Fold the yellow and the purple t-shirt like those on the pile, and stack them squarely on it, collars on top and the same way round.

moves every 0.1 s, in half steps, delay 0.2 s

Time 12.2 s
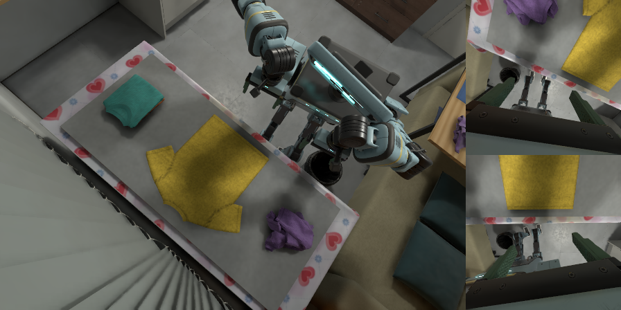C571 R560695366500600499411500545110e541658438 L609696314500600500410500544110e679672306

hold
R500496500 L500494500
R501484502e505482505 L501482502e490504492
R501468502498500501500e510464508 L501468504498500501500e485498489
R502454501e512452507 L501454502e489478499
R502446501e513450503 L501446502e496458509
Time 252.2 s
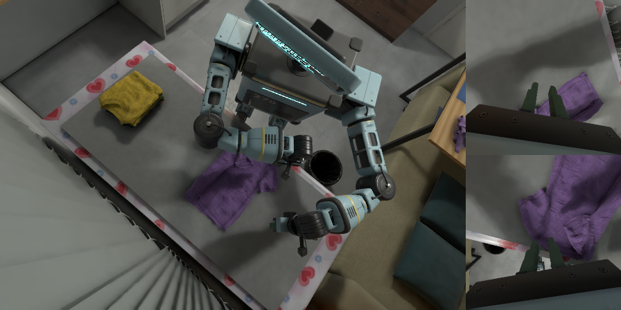C571 R586736316493600500401493512020e514688328 L583738255479598500402479503022e663696287

R478500493500504500510 L505500503500502500508
R453500487500508500500 L510500508499504498500
R430500479500512500500 L516500514499506496500
R418500472500514500500 L519500518499508496500
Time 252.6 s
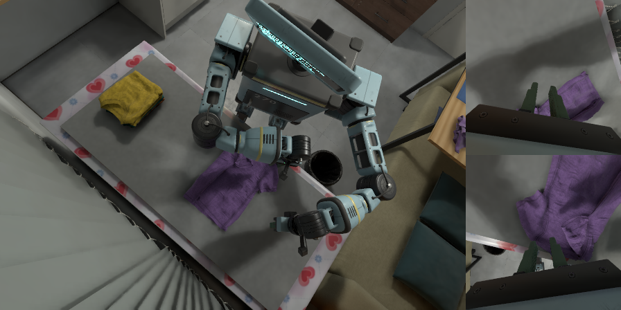C571 R583736315493600501401493514030e513688328 L584738255479598501402479504030e664696287

R414500464499516498500 L524500521501508496500
R418500461499518498500 L524500523501508496500
R425500458500518500500 L523500523500508494500
R433500455500516500500 L523500523498508494500
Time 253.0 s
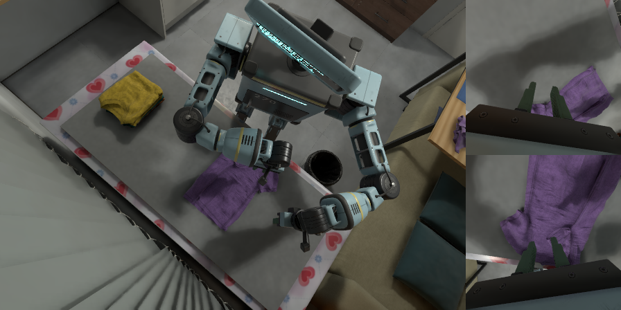C571 R566736309494600501403494525030e499689332 L588738259482598502402482509030e667696288

R438500452500516500500 L523500525499510496500
R444500451500518500500 L524500527501510496500
R450500449500518500500e486492508 L524500527501508496500
R451500447500516500500 L524502527499508496500
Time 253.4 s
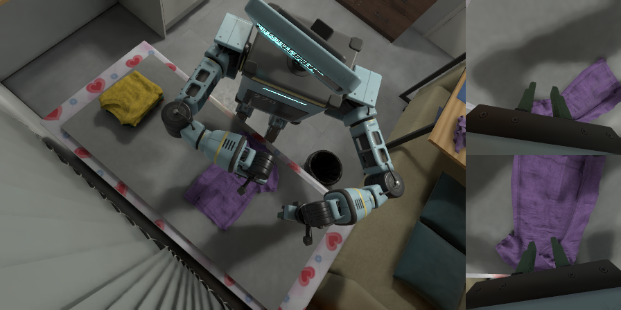C571 R551736299495600502407495537030e489690337 L593738264485599502402485516030e672696289

R459504445500514500500 L518506530499508496500
R466512443500512500500 L513510536501508496500
R475522436500512500500 L509520543501506496500
R484530432498512501500 L502526549499506496500e507504504
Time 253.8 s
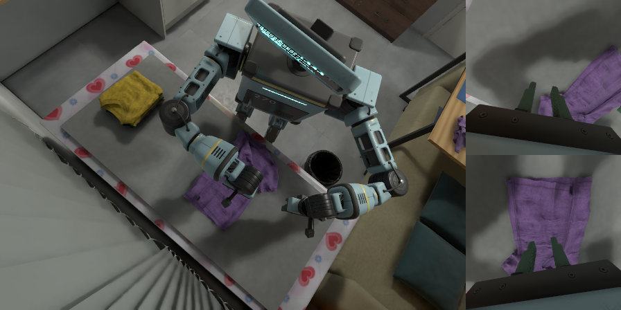C571 R542736287496600503412495547030e488689338 L597739271488599502403488522030e676696291

R491538426498512501500 L497534552498508494500
R497542424498512501500 L492536558499508496500
R504546427500512500500 L488542559499506496500
R510542427498510501500 L489538554499506496500
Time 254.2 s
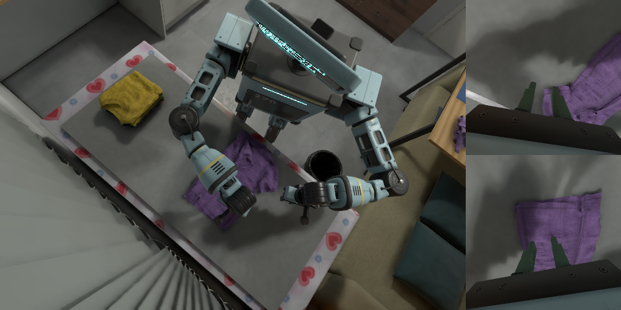C571 R538743272496600503417495555030e495691334 L598745282492600502404492527030e678697291

R514538434498508501500 L490534548499506498500
R513532447498508501500 L490530542501504498500
R510520466 L495518528
L497508511500502500500
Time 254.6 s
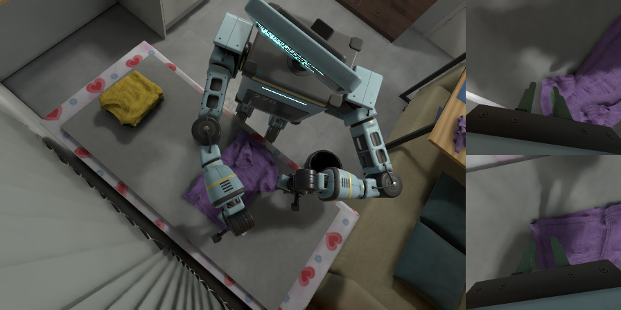C571 R540752258497600504421495561030e513695328 L595753293494600501405494531030e675702291

hold
hold
hold
hold
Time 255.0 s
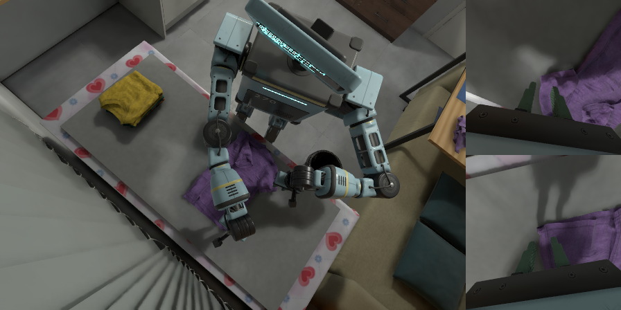C571 R540754255496600503422495562030e522696327 L595755295495600502406495532030e674703291

hold
L502498499
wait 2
R499502498 L500502500
R499506498 L500506500500498500500
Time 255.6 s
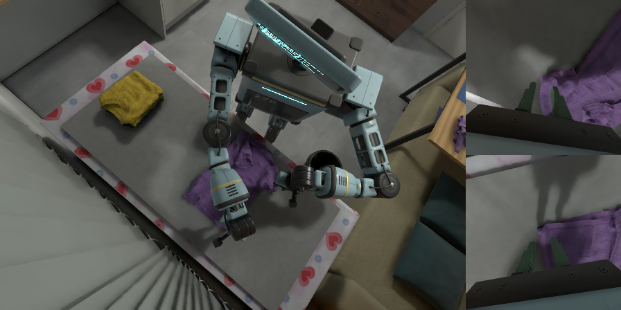C571 R540754255496600503422495562030e522696327 L595754295495600502406495532030e674703291

R502512499 L498514501500496500500
R501520498 L496520501500496500500
R499526498 L496526501500494500500
R498528499501502502500 L496530501500494500500
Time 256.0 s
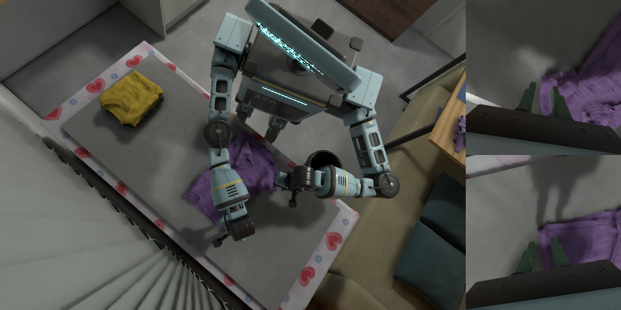C571 R540755255496600503422495562030e523697327 L595756295495600501405495531030e674704291

R497526497 L496530501500494500500
R499522498 L496522501500494500500e496504499
R499516498 L498516501
L498508501500498500500
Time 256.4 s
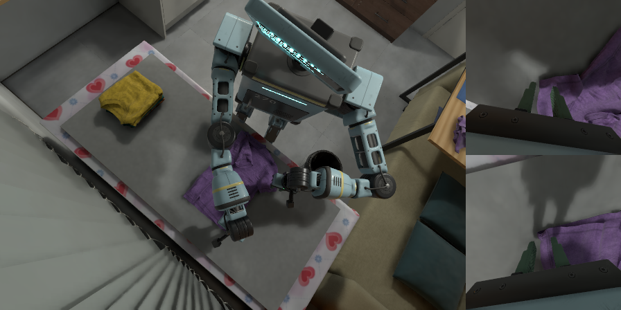C571 R540761254495600503423494563030e527699327 L594762296495600501404495527030e674707292

hold
R502500499
hold
hold
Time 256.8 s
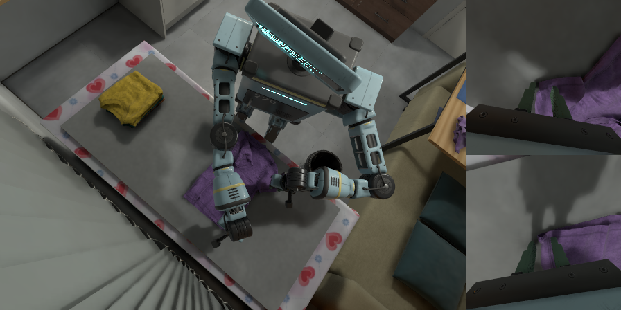C571 R540763254495600503422494563030e528700327 L593764296495600501403495525030e673707291

hold
R498502501 L500502500
R498504501 L500504500
R500506500 L500506500
R500506500 L500506500
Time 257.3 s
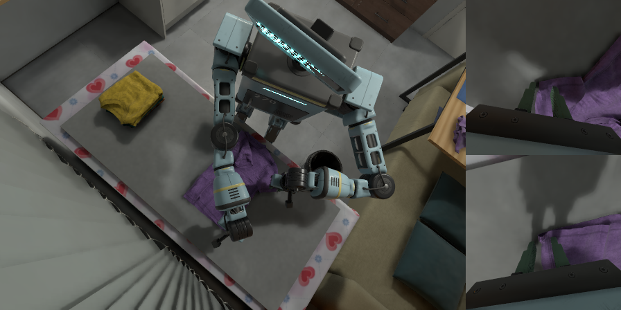C571 R540763254495600503422494563030e528700327 L594764296495600501403495525030e673708291

R500506500 L500506500
R500506500
R501506502 L500504500
R501508502 L500506500
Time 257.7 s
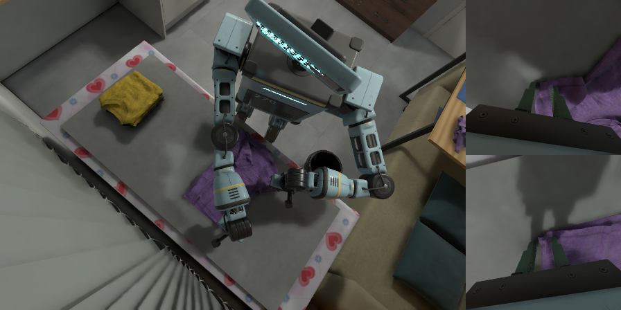C571 R540764254495600503423494563030e529701327 L594765296495600501403495525031e673708292

hold
R501508502502500499500
hold
L500506500
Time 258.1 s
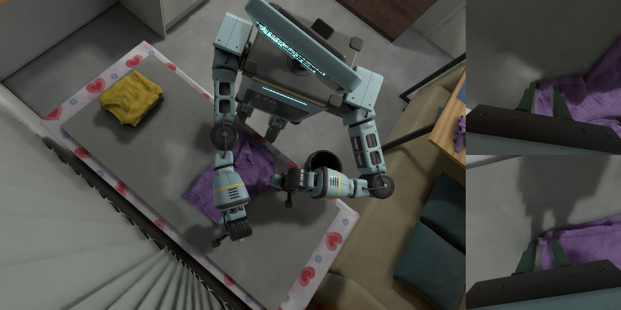C571 R540764254495600503423495563030e528701327 L593765296495600501403495525031e673708292

R501506502502500499470 L500506500500500500470
R499506502 L498504501
R495506503 L496504501
R497506503 L496504499501500498500
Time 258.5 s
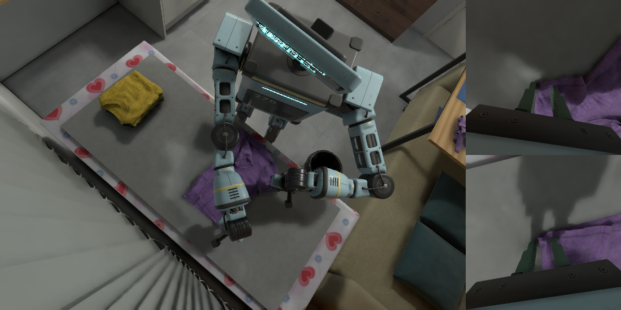C571 R540764254496600503423495563025e529701327 L593765296495600501403495525027e673708292

R495504503 L496506499
R495504503 L494504500
R493506506 L492504500
R493506506 L490504501
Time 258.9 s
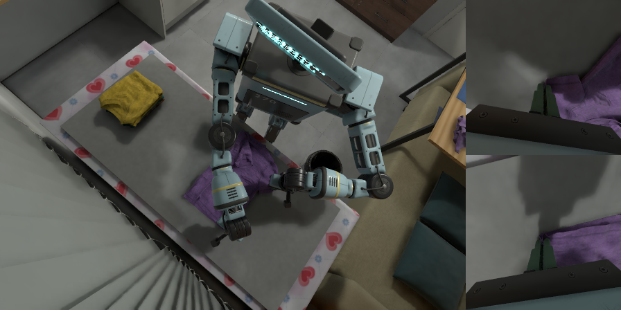C571 R539764254496600503423495563003e526701327 L593765296495600502403495525003e672709291

R491506504 L492504502
R493506504 L494504502
hold
hold
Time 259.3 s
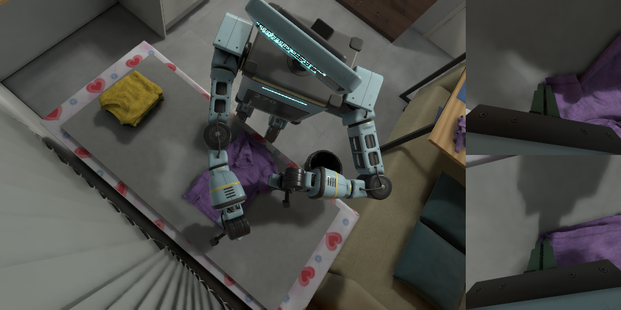C571 R538764255496600503423495563003e523702328 L591765296495600502403495525003e671709291

hold
hold
R496500501499500498500 L497494503499502498500
R495496503497500497500 L494482508499506496500
R491490504494500493500 L487466512497510495500
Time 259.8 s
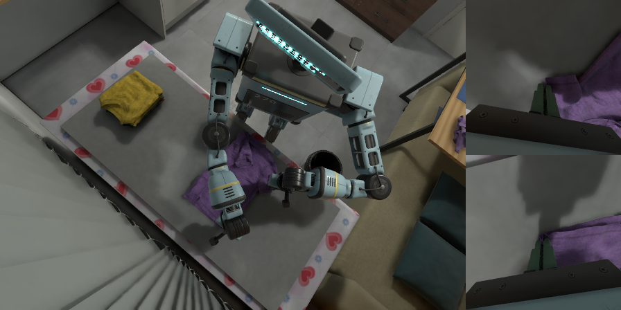C571 R538764255496600503422495563003e522702328 L591765296495600502403495525003e670709291

R491484506494500491500 L483456515496512493500
R491480506493500489500 L482454519498512492500
R493482506493500489500 L483456521498512492500
R491484506493500489500 L481458522498512492500
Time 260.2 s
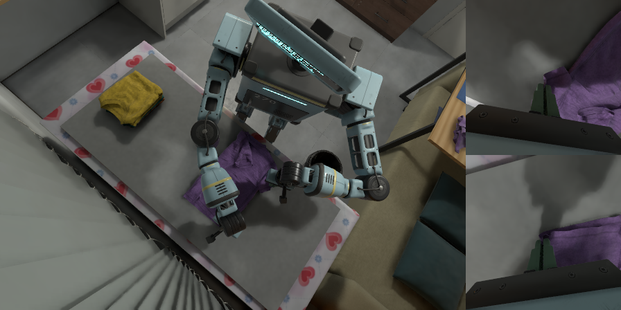C571 R537761256501600499422501563003e513702329 L588758299500600500405500533003e666706289

R490484509493500489500 L477462523498512492500
R488484509492500492500 L475464525496512493500
R488486509492500492500 L474466527496512493500e450470492
R488488509493500489500 L473468530498512492500e447458495
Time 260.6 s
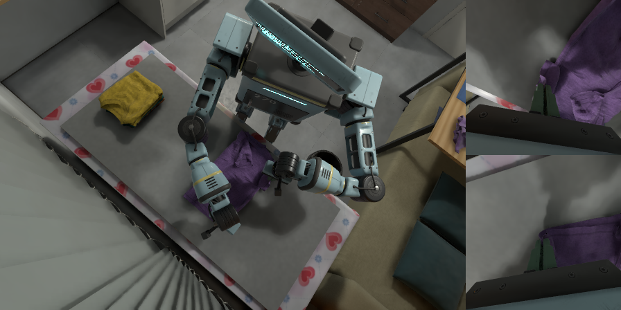C571 R535757258508599494423510563003e502702332 L584749304505600498409505541003e657701287

R486490510493500489500 L471470530498512492500e446452498
R486488510493500489500 L469474531498512492500e445458502
R487492512493500489500 L469480533498512492500e443458504
R484492510493500489500 L467484533498512492500e442456507
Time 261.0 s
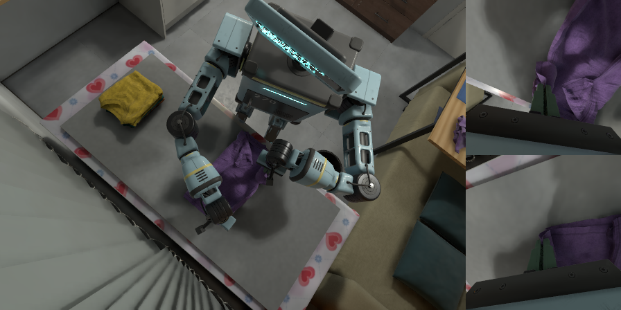C571 R532754260515598488424519562003e493702336 L578742310510599495413511548003e646692286

R485498512494500491500 L466488536498512492500e438466510
R485498512491500490500 L464494536496512493500e438480514
R485498512491498490500 L464496536496514493500e437476519
R485500512491498490500 L464500536498514492500e438468522
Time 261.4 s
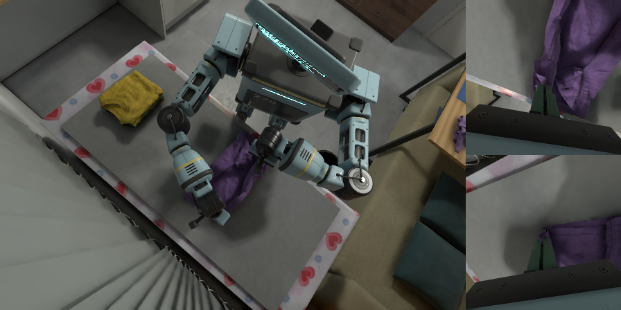C571 R529753263522596483425528561003e485704341 L570739317515598492419517556003e633684287

R485506512493500489500 L466504538498514492500e438476522
R484504510491500490500 L466510536496514493500e440492524
R485510512493500489500 L467518533498514492500
R487508512491500488500 L469522531498514492500
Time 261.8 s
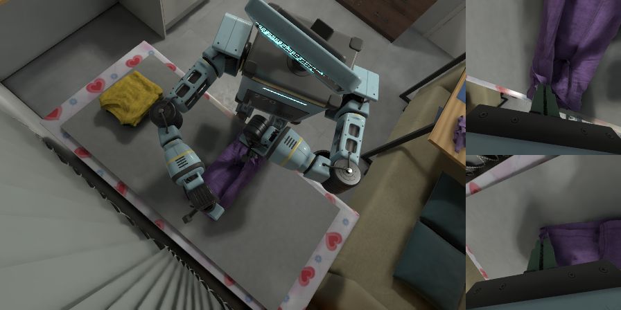C571 R525753265529593477428537558003e478707347 L563739325520597487426523563003e619678292

R487516512491500488500 L471530530496514491500
R488516509491500488500 L472532528496514491500
R490516509493500489500 L474536525496514493500
R491518506491500490500 L479540522498514492500
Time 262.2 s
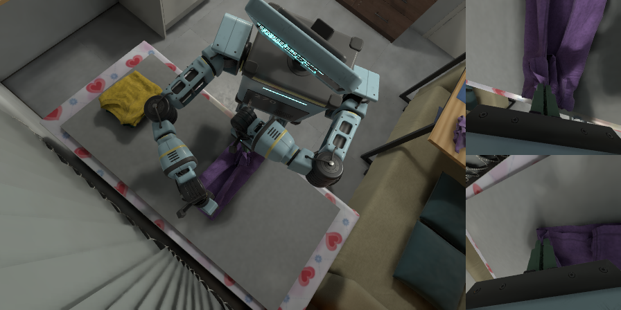C571 R522756268536588471431547555003e472711353 L556744332524595482435530570003e607681298

R493518506491500490500 L482540519498514492500
R493516506494500491500 L487536514497512495500
R495512503494500493500 L492528508497508497500
L495514503499504498500
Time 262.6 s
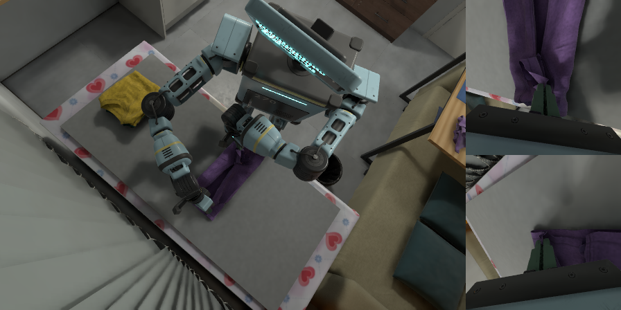C571 R520759269543584466435555552003e469715359 L552752337528593478444535575003e598685303

hold
hold
hold
hold
L500500500500506500500
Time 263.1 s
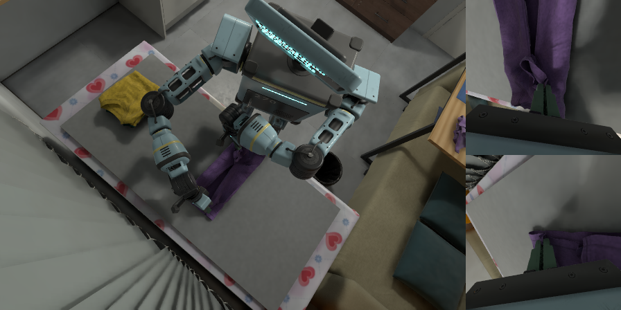C571 R520760270544582464436557551003e468717361 L551755337529593477446536576003e595687305

L498500501498514501500
L496502501499520502500
L495502503499526504500
L494500502499530504500
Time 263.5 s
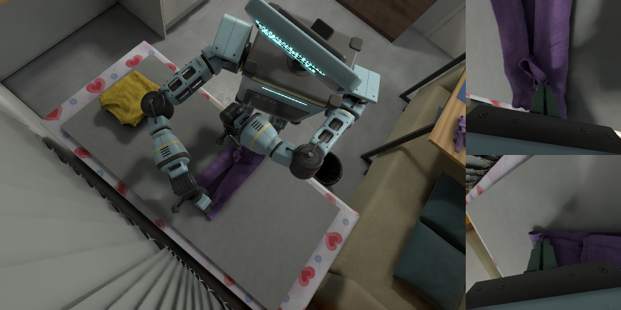C571 R520760270544582464436557551003e468717361 L551755337527593474451536579003e595687305

L494500502499530504500
L495500503500528506500
L495500503500528506500e505486497
L494500502499530504500
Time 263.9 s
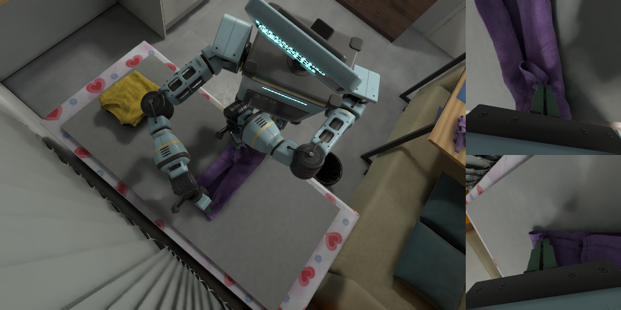C571 R520760270544582464436557551003e468717361 L549755338517594469467535588003e596686305

L495500503499528504500
L497500503501522504500
L496500501501516502500
L498500501500510500500
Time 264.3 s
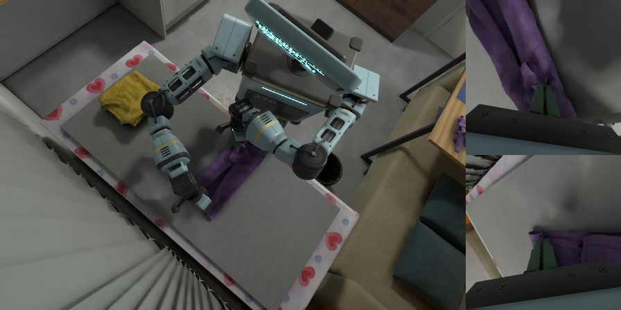C571 R520760270544582464436557551003e468717361 L548755339507594466485534593003e597683304

hold
hold
hold
L501500504500502500500
L503500510500506500500
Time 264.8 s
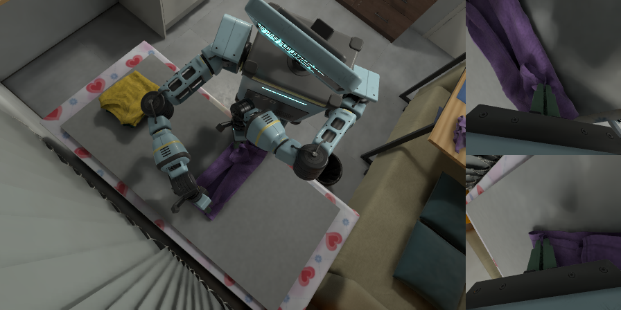C571 R520760270544582464436557551003e468717361 L548755339504594466490534593003e597683304

L502500516501512502500
L503500520501514502500
L506500521500516500500
L506500521500516500500
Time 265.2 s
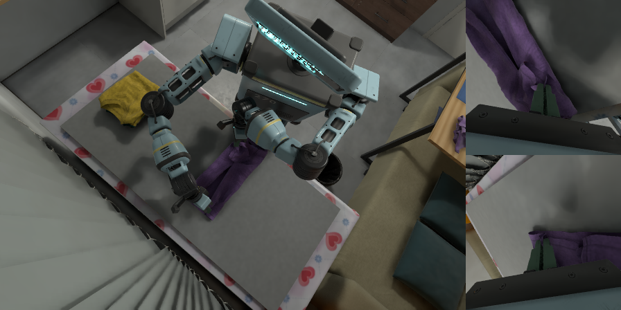C571 R520760270544582464436557551003e468717361 L548755341502594466495534594003e597683304

L504500515500512500500
L503500512500508500500
hold
L499500502500502500500
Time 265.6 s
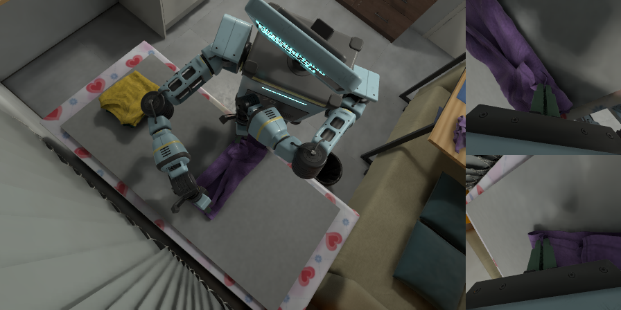C571 R520760270544582464436557551003e468717361 L549755345498594466504534594003e596683305

hold
hold
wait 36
R500498500500500500519 L502500499502500499517
R499498502 L501498498504500499500
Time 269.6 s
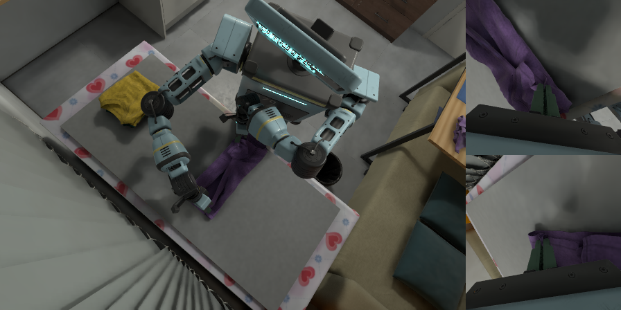C571 R520760270544582464436557551003e468717361 L549755345498594466506534594003e596683305

R499498502 L499496498504500501500
R499498502 L499496498504500501500
R498496501 L499496498506500498500
R498496501 L499498498
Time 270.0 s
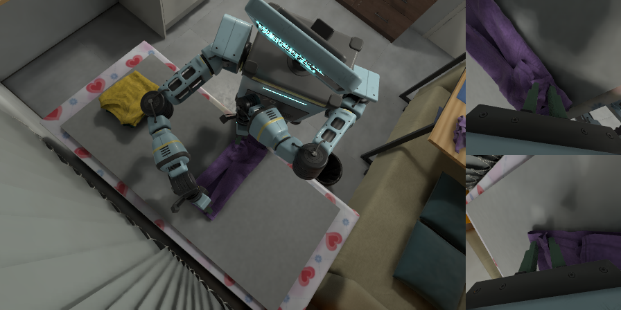C571 R520760270544582464436557551022e467717361 L549755345497595468506532595020e597683304

L499500498502500499500
hold
hold
hold
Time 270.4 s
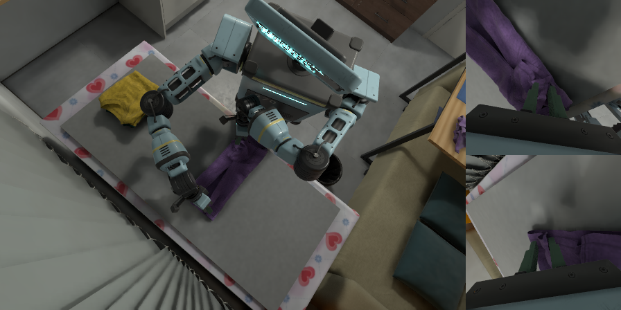C571 R520759270544582464436557551022e467716361 L549754345498596470506530595020e598683303

R493492504e491490504 L500486500506500500500
R486480510e486484510 L501472502514502498500
R481468515e481482515 L500458500520502499500
R478462518500498500500 L499452498524500498500
R474462521502492506500 L502454491518502499500
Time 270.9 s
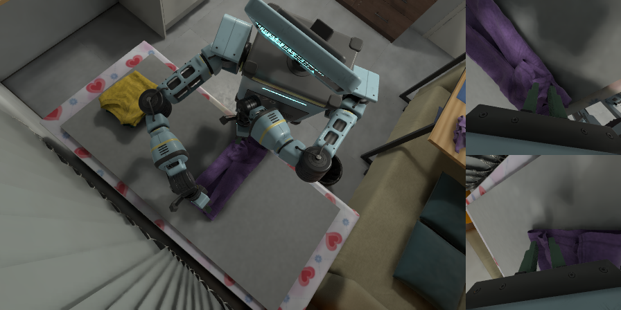C571 R518757271544582464436557551022e465715362 L549752345498597475507525597020e600683302

R476462521504486514500 L505460486510504499500
R479466522506484517500 L508464481506506498500
R481466523506484517500 L509466473506506498500e529482486
R482466525505484517500 L512466466506504498500
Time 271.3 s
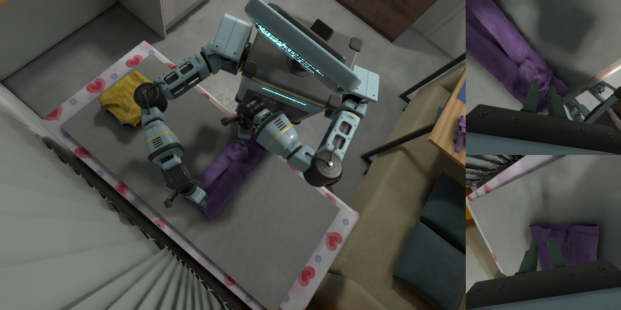C571 R513749275542585467431553548022e462710365 L550742343499599488508512599020e607681298

R484468527505484517500 L515468461506504498500
R484468527505484517500 L519472456504504501500
R488468526504482515500 L522476449504504501500
R489468528504482515500 L524478442506506498500
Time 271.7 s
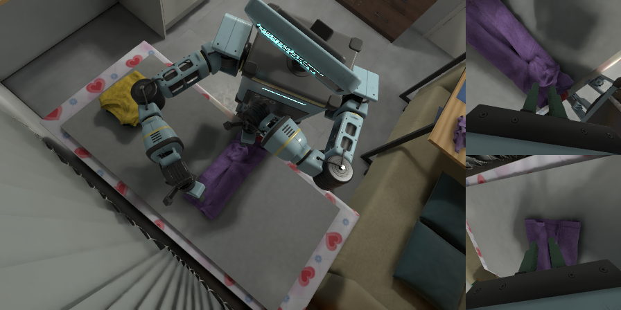C571 R509742281534591475419542541022e461704364 L552735336499600493512507599020e614678294

R491472529505484517500 L526482440506506498500
R493474529505484517500 L529486435506504498500
R495474528506484517500 L532488432506504498500
R498478523505486513500 L528492439504504499500
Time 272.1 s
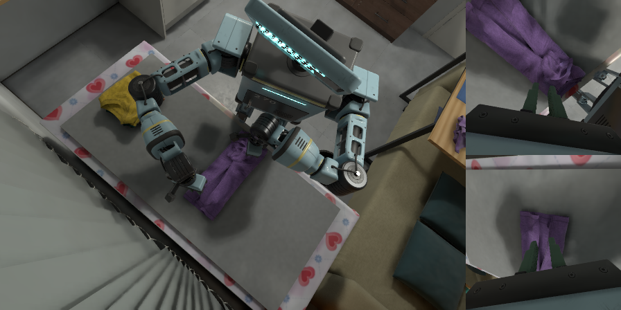C571 R507736287525595482410530531022e460699365 L557730324499600497516503599020e625678290

R500486516503490510500 L519498454502504499500
R501494510 L509500477
L502500493
hold
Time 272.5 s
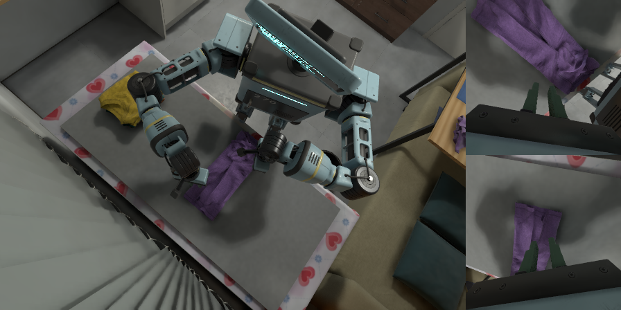C571 R507731292517598487405520523022e460695364 L563728312500600501519500598020e636680287

hold
hold
hold
B500502496
B499505483
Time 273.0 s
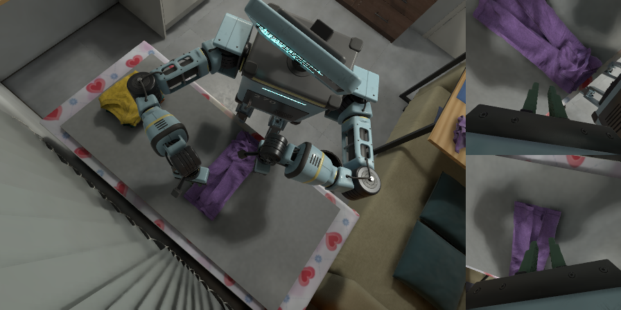C571 R507731292517598487405519523022e460695364 L563728311500600500519500598020e636680287

B498511466
B497516451
B496520440
B496522434
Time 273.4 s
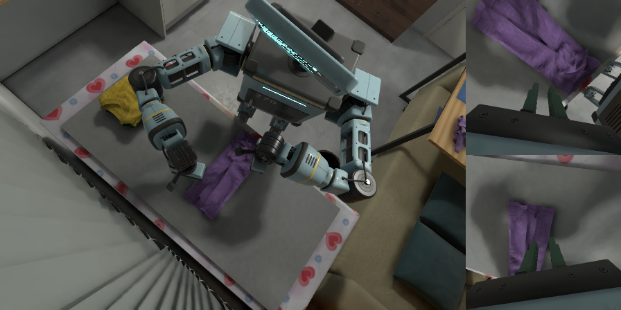C571 R502731298516598486406520529022e460695371 L560728313500600500526500597020e633680285

B497522434
B497520439
B497516450
B498511465
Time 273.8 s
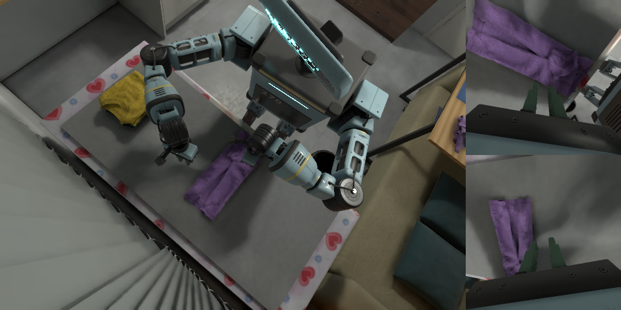C571 R494731315513598483414519547022e466695394 L554728319500600500544500590020e620680278

B499506483
hold
hold
hold
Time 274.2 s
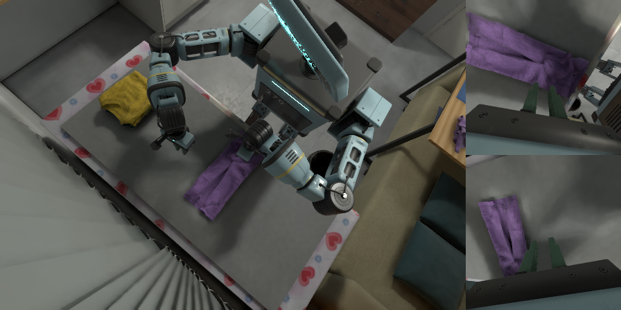C571 R491731324511598482418520554022e472695407 L551728322500600500552500586020e611680274

hold
hold
hold
R501500496500492500512 L504500491500500500514
R502500491498484501500 L507500480502502501500
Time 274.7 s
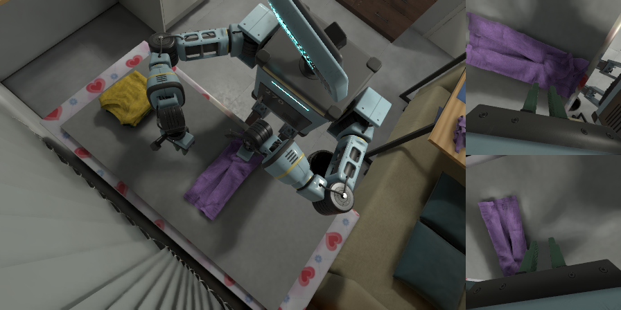C571 R491731323511598482418519554022e472695407 L551728321500600500551500586020e612680274

R504502484499476502500 L512502466
R505502480499470502500 L514502459502502501500
R504504476499466502500 L511502454503504503500
R504504476497464503500 L506504453505504503500
